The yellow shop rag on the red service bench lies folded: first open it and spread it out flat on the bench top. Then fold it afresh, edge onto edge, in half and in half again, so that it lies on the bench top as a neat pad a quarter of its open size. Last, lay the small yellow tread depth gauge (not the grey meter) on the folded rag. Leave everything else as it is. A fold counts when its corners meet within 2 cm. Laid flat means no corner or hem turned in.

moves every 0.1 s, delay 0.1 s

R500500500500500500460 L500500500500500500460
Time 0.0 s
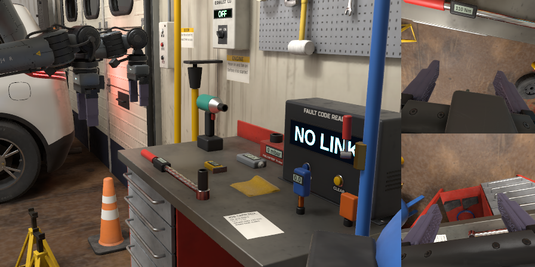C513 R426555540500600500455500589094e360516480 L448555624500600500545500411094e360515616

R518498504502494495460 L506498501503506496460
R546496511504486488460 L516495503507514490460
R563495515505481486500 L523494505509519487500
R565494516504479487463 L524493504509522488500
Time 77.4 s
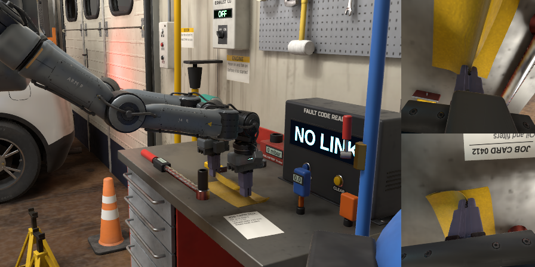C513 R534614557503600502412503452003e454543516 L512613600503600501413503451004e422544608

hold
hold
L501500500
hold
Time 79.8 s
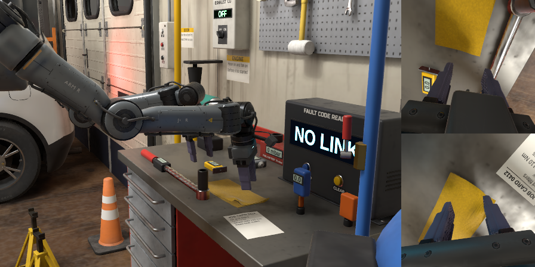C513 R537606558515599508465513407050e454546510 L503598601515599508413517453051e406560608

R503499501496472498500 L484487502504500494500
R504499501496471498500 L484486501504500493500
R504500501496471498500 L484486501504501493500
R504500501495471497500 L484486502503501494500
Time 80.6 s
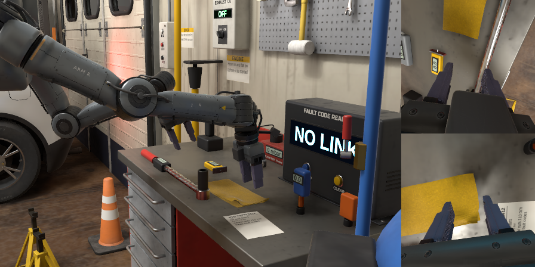C513 R540605559515599508545500411050e462535510 L489586603534593516417537458051e391569614

hold
R492503502500500502500
R476509505500500508500e493508505
R467516506499500511500
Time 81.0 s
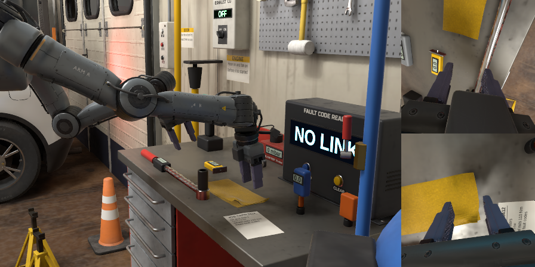C513 R540605559515599508545501411050e462535510 L490586602533593516417537458051e391569613

R466522504497500511500
R477521499496500508500
R493518493
R503513491
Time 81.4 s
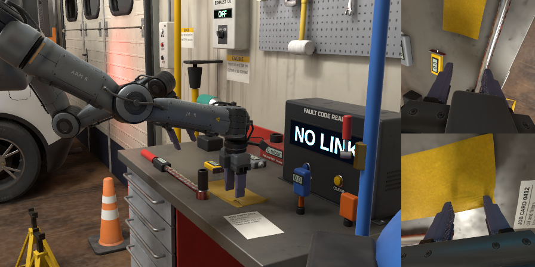C513 R526614561499600505545505411050e459538513 L490586602533593516417537458051e391569613

R504509492
R503506495
R502503496
R502500496
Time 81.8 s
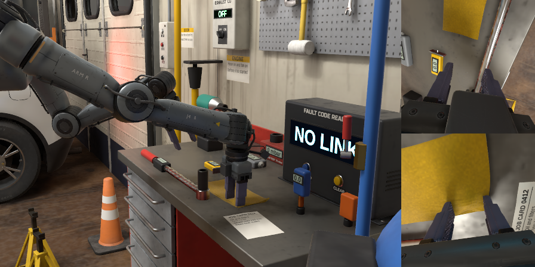C513 R527619557498600504545505411050e460537512 L490586602533593516417537458051e391569613

hold
R502497498
R503490499
R509481500501500498500
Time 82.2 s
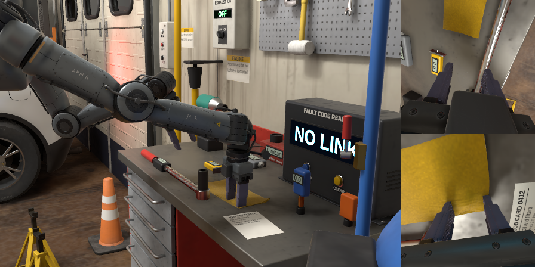C513 R528618556498600504545504411050e460537512 L490586602533593516417537458051e391569613

R519474502504500494500
R525474503504500490500
R526480504501501488500
R518489504500501491500
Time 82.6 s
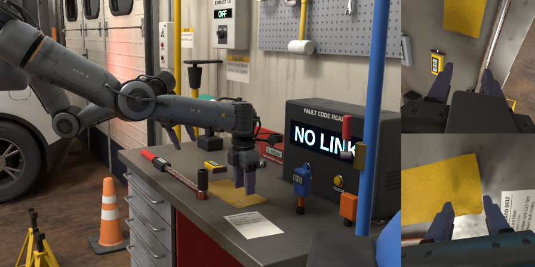C513 R535608557507599508545504411050e461536509 L490586602533593516417537458051e391569613

R508495502500500496500
hold
hold
hold
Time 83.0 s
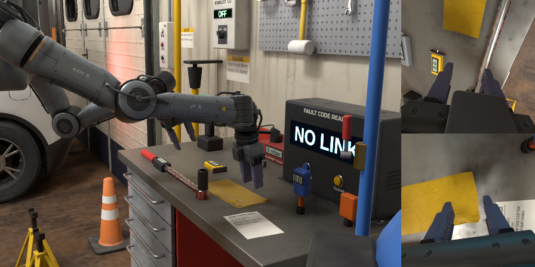C513 R540605558515598508545500411050e461536508 L490586602533593516417537458051e391569613

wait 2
R500500499
R500500497 B500500502
R501500495500501500500 B500500504
R501500494 B500500505
R500500493500502500500 B500500506
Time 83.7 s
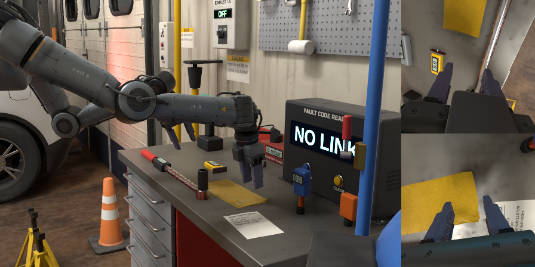C513 R540605557515599508545500411050e462536508 L489586603533593516418537457051e391569614

R501500491 B500500508
R501500489500502500500 B500500509
R501500487500502500500 B500500510
R500501485500502500500 B500500511
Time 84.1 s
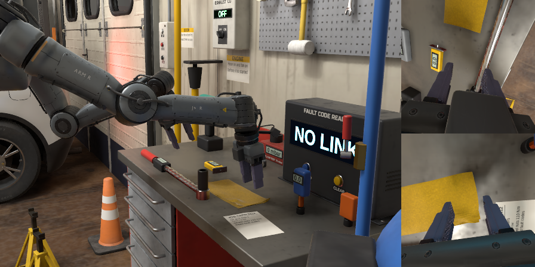C513 R540605558516598508544500410050e462538508 L488586606533593517419537455051e389569614

R501500484500503500500e496510491 B500500513
R501500483500503500500e496510491 B500500514
R501501482500503500500 B500500515
R502500480500503500500 B500500516
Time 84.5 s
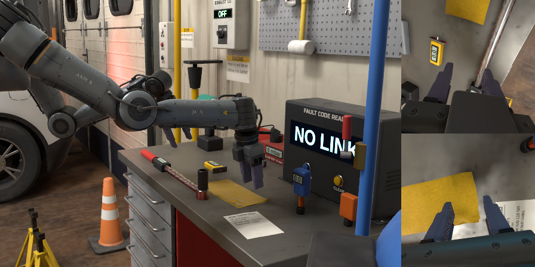C513 R540605557516598508544500410050e462542508 L485586611532593518420537452051e387569615

R501500479500503500500 B500500517
R501500478500504500500 B500500518
R501500477500504500500 B500500519
R501500475500504500500 B500500520
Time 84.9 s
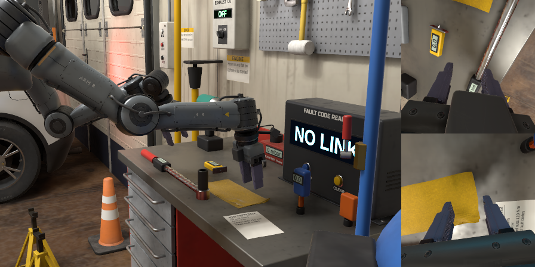C513 R540605557516598508544500410050e463545508 L482586617531593520423537448051e383569616

R502500475500504500500 B500500520
R502500474499504500500 B500500521
R502500473499504500500 B500500522
R501500472500504500500 B500500523
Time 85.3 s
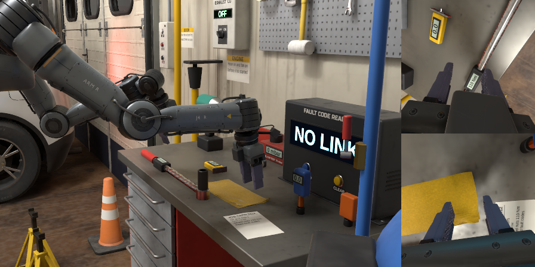C513 R540605557516598508544500410050e465547509 L478586623530593522426537444051e378569617

R501500472500505500500e493509489 B500500523
R501500471500505500500 B500500523
R501501472500505500500 B500500523
R502500470500505500500 B500500524
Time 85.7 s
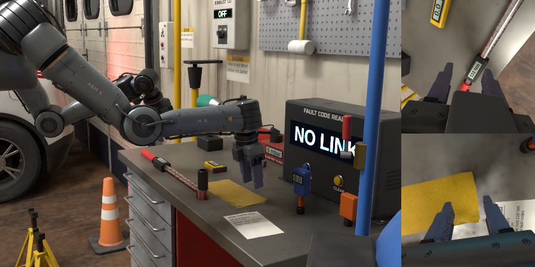C513 R540605557516598508544500410050e465551511 L471586632528593524431537438051e373569618

R502500470500505500500 B500500524
R501500470500505501500 B500500524
R501500471500504500500e496505493 B500500524
R502500472500504500500e491509497 B500500524
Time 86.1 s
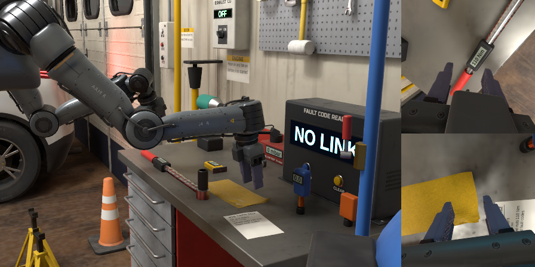C513 R540605557516598508544500410050e466553513 L464586640526593526436537433051e368569619

R502500471500505500500e487511502 B500500524
R501500471499505500500e487510503 B500500524
R501501471499505500500e489509502 B500500523
R502500471500505500500e490508501 B500500523
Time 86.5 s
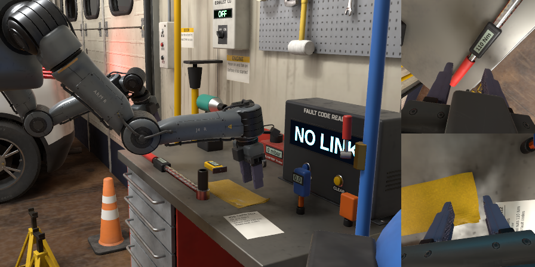C513 R540605558516598508545500411050e463557521 L457586648524593528441537428051e362569619

R501500472500504500500e491506501 B500500523
R501500474499504500500e492505500 B500500522
R502500475499504500500e493505499 B500500521
R502500474500504500500 B500500520
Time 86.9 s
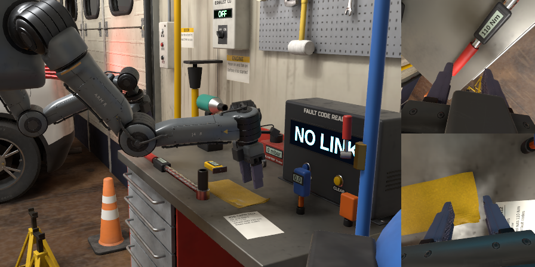C513 R540605558516598508545500411050e461560528 L450586654522593530446537424051e357569619

R501500475500504500500 B500500520
R501500477500504500500 B500500519
R501500479500504500500 B500500518
R502500479500504500500 B500500517
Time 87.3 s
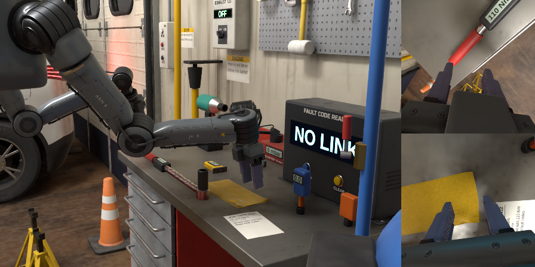C513 R540605558516598508545500411050e459562534 L443586659520593531451537421051e353569618

R501500481500503500500 B500500516
R501500482499503500500 B500500515
R501500483499503500500 B500500514
R501500485500502500500 B500500512
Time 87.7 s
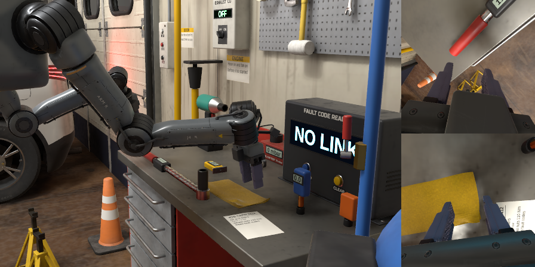C513 R540605558516598508545500410050e458563538 L437586663519593532455537419051e349569617

R501500486500502500500 B500500511
R501500488500502500500 B500500510
R501500490500502500500 B500500509
R500500491 B500500507
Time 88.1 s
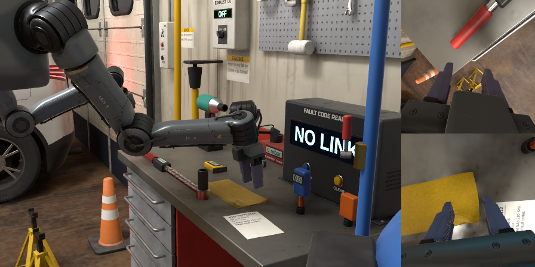C513 R540605558516598508545500411050e458563541 L433586665518593532457537417051e346569617

R500500492500501500500 B500500506
R501500494500501500500 B500500505
R501500496 B500500504
hold
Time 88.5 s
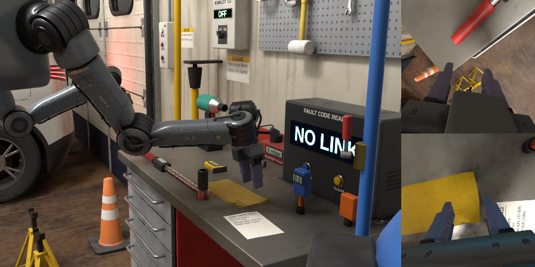C513 R540605558516598508545500411050e458564543 L430586667517593533459537416051e345569617

hold
R500500500
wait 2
R500510497498499508500e508497498
R500520494497498515500e515494492
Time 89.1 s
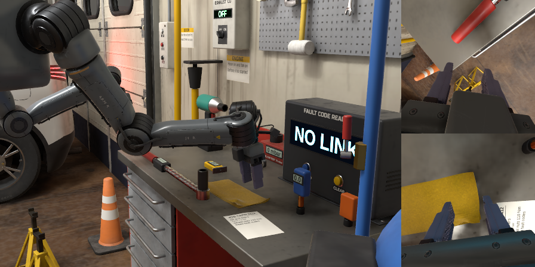C513 R540606558514599507545500411050e458564543 L430586667517593533460537416051e345569617

R500525494498498512500e512499480
R500528495499499507500e506503474
R499523496
R500512499
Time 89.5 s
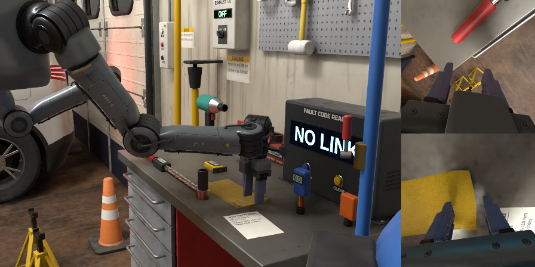C513 R540616556498600505547505412050e463563536 L430586667517593533460537416051e345569617

R501505501
R500504500
R499502500
hold
hold
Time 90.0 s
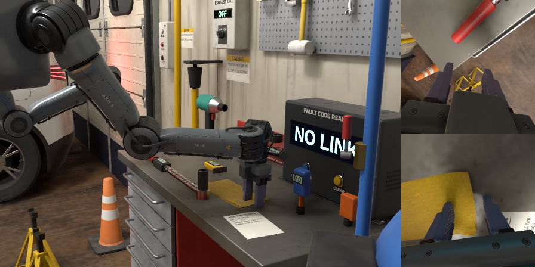C513 R540619555498600504547505412050e463563533 L430586667517593533460537416051e345569617

R499502500500500500460
R499502500500500500460
R499502500500500500460
hold
R499502500501500501460
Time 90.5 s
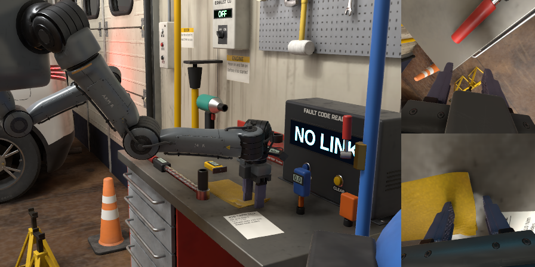C513 R540619555498600504547504412045e463564532 L430586667517593533460537416051e345569617

R499502500500500501490
R499502501500500500492
R498503501500500500495
hold
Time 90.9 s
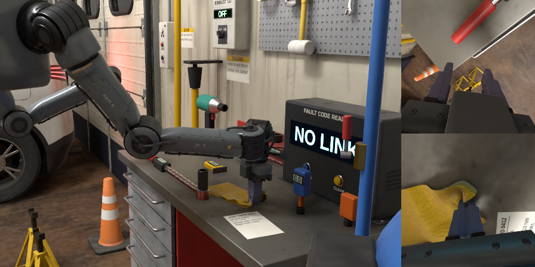C513 R541619555498600505547505412003e464563533 L430586667517593533460537416051e345569617

hold
hold
hold
hold
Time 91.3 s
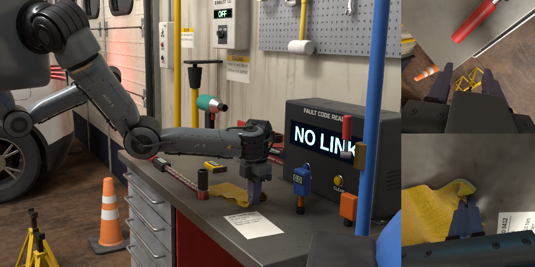C513 R541619556498600505547505412003e464563533 L430586667517593533460537416051e345569617

hold
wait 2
R497492502497500499500
R495481505494500497500
R496475507493500496500
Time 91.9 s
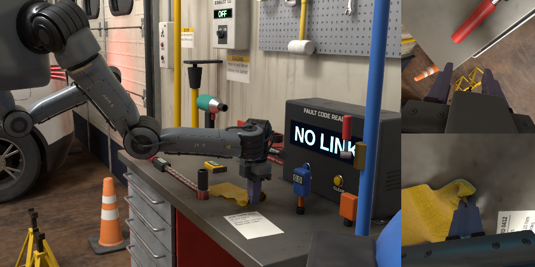C513 R540618556498600503547503412003e463563534 L430586667517593533460537416051e345569617

R497477506493500497500
R499486503496500498500
R500495501
hold
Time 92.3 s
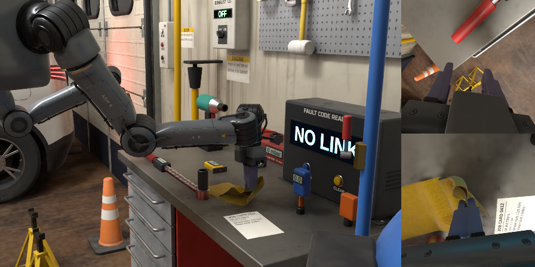C513 R539609558503600494547493412003e460564540 L430586667517593533460537416051e345569617

hold
hold
hold
R501501498500499500500
R506507490503497502500
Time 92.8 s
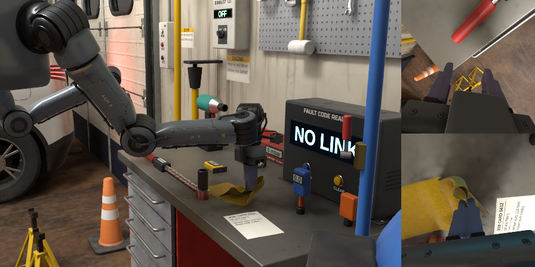C513 R539609558503600494547493412003e460564540 L430586667517593533460537416051e345569617

R510513483506495504500
R511516482504495502500
R508516487501495500500
R504511493
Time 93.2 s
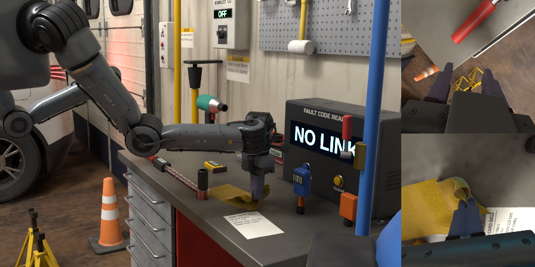C513 R543615551500600499553500415003e464562535 L430586667517593533460537416051e345569616

R502504497501499500540
R500501499500500500540
R500500500500500500540
R500500500500500500540
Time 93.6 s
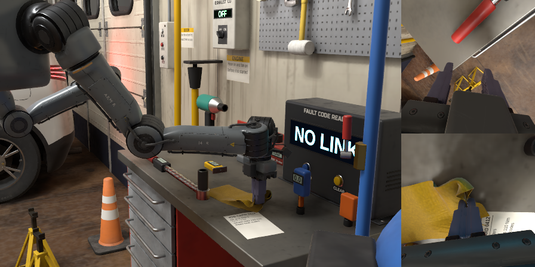C513 R543617550500600500554500416003e466562531 L430586667517593533460537416051e345569617

R500500500500500500540
R500500500500500500528
hold
hold
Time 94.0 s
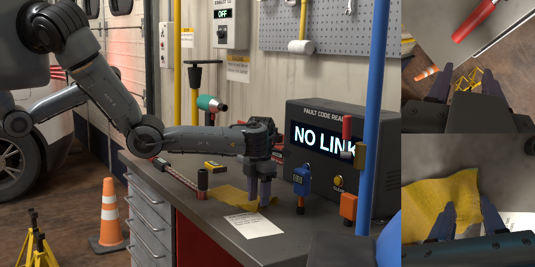C513 R543617550500600500554500416044e466562531 L430586667517593533460537416051e345569617

R500499500
R500494500
R500487501
R500480501
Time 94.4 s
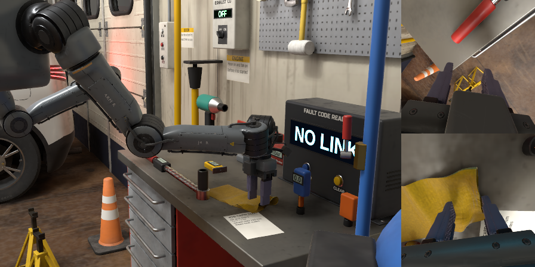C513 R543615550500600500554500416046e466562532 L430586667517593533460537416051e345569617

R500478500e494499518
R500486500
hold
hold
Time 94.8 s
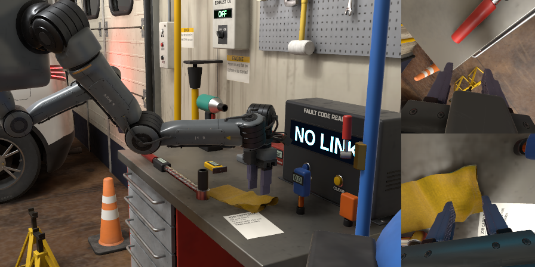C513 R543608550500600500554500416046e464561539 L430586667517593533460537416051e345569617

hold
R502507498501494501500
R505515495503489502500
R505522495502491502500
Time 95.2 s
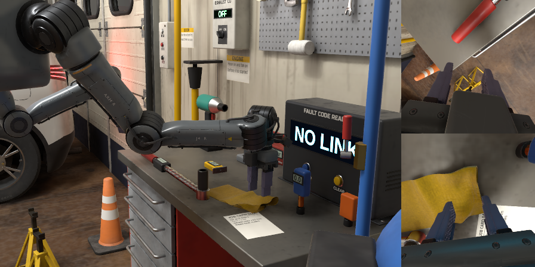C513 R544610550499600501559502420046e465561538 L430586667517593533460537416051e345569617

R503524497501496500500
R501519498
R500511499
R500506500
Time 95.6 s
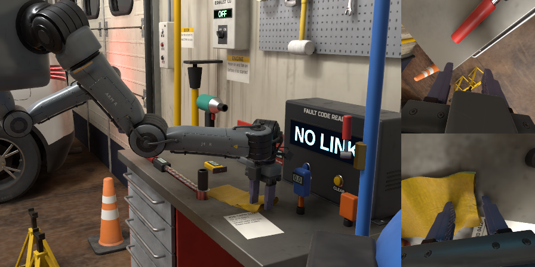C513 R545619548498600503564503423046e468561529 L430586667517593533460537416051e345569616

R500503501500500500500
R500502501
hold
hold
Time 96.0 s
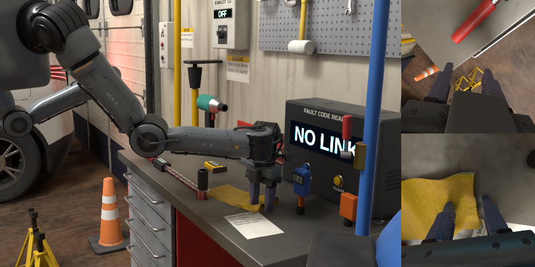C513 R546620548498600503564503423046e468561527 L430586667517593533460537416051e345569617

R499502500
R499502500500500500460
R499502501500500500460
R498502501500500500460
R498502502
R497502502
R497502502499500500490
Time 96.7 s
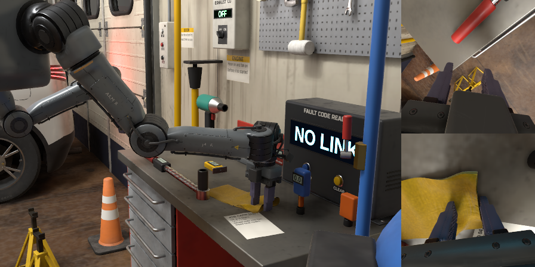C513 R545619549498600503564504423033e468561528 L430586667517593533460537416051e345569617

R496503502499500500491
R496503502500500500495
R496503502
R497503502
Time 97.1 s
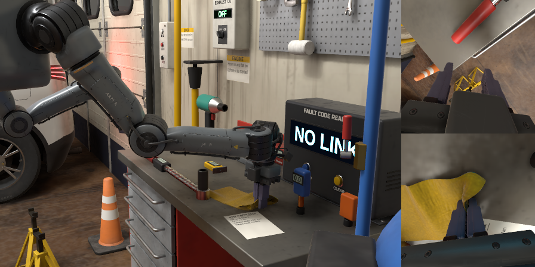C513 R545619549498600503564504423007e468561528 L430586667517593533460537416051e345569617

R497503502
hold
hold
hold
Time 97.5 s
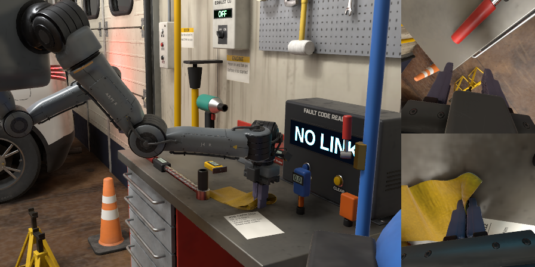C513 R544619550498600503564504423007e467562529 L430586667517593533460537416051e345569617

hold
R496492503498500498500
R494481505495500496500
R494476506494500496500
R496476505495500496500
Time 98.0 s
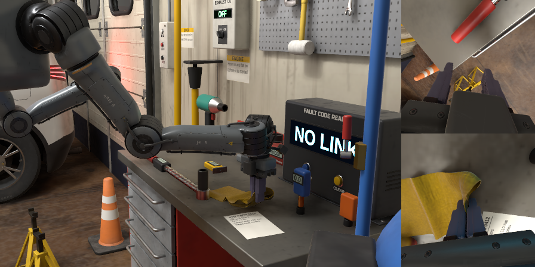C513 R543614551502600498564497423007e465563532 L430586667517593533460537416051e345569616

R498485502497500498500
hold
R500500500
hold
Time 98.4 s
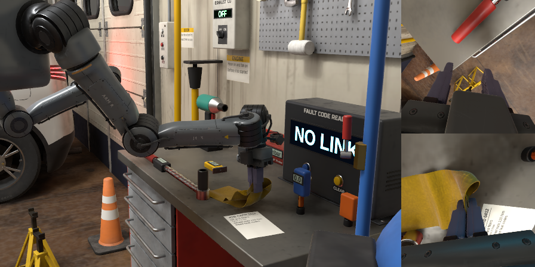C513 R542609552504600495564493423007e462563537 L430586667517593533460537416051e345569617

R499499502499500499500
R493492509495502495500
R485485517490503492500e480512498
R481485521488503491500
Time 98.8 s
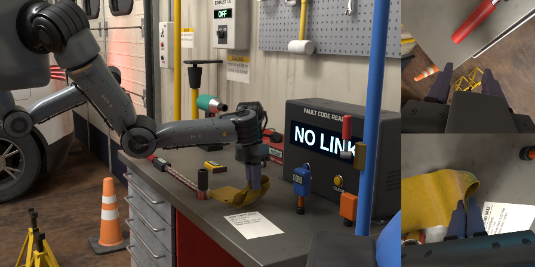C513 R540606555509599489562486423007e460564538 L430586667517593533460537416051e345569617

R482488520488503491500
R485491518488502490500e494506488
R485495518487501490500e500504480
R484501517487500491500e506501476
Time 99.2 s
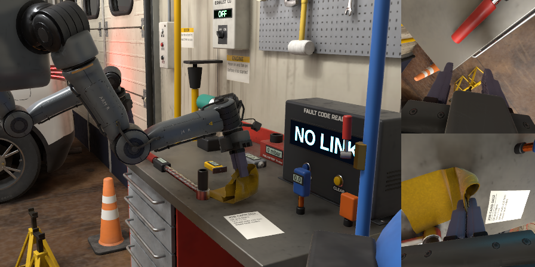C513 R532601564523592470555462426007e454568534 L430586667517593533460537416051e345569617

R485505518488500491500e512498476
R486508517488500491500e518494479
R487510515488499491500e522489484
R489510513489499491500e523486490
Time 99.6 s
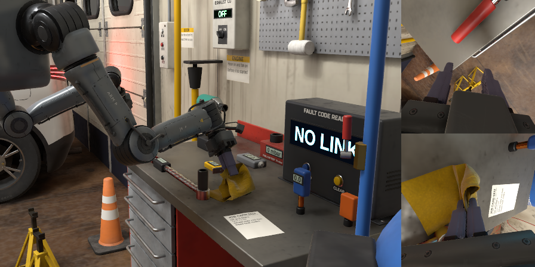C513 R526603571535581452548441435007e460567524 L430586667517593533460537416051e345569616

R489510512490500492500e526483496
R492509508492500494500e521486499
R497505502e510493500
hold
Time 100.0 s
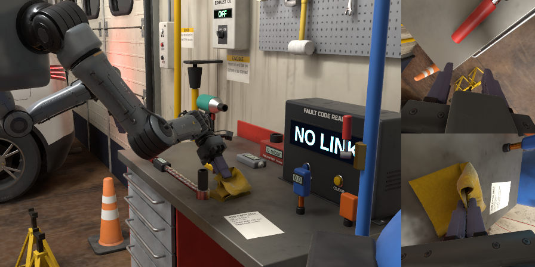C513 R522607576544569442541428445007e470560522 L430586667517593533460537416051e345569617

hold
hold
hold
R499501501
R494505507502503497500
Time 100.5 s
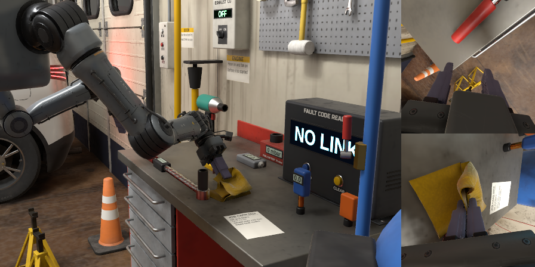C513 R522607576543569442541428444007e470560522 L430586667517593533460537416051e345569617

R489510512503505495500
R490515509502503496500
R495517503501501498500
R499511500
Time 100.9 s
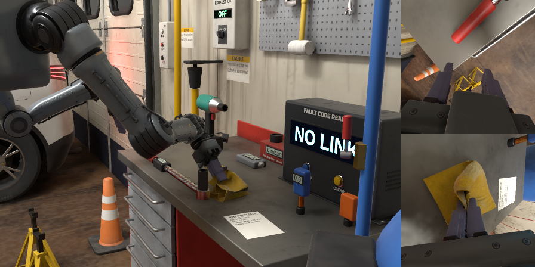C513 R518612579544569442535428441007e470560525 L430586667517593533460537416051e345569617

hold
hold
hold
R501497498501500500500
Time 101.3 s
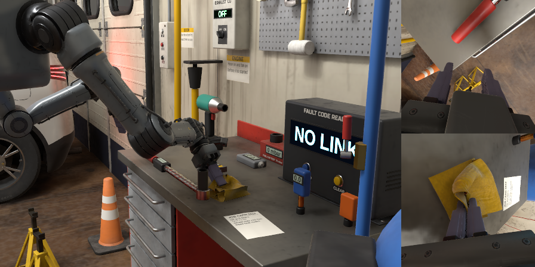C513 R518614579544569443535428440007e469561525 L430586667517593533460537416051e345569617

R508484490505498504500
R517471482509495507500
R521472478512495509500
R520481478513496511500
